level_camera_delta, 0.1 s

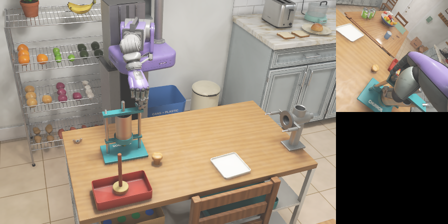R -69 798 1278, 0 100 0, 40 0 -92, 19, tips 15 20 122, 16 71 123, 6 36 87, -9 31 78, -18 32 70. Base. Camera 1039, 3 55 83, 100 -5 0

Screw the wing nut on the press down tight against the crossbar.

R485500484500500500502t500501500i499503500m500500500r500500499l500500500 B500500500
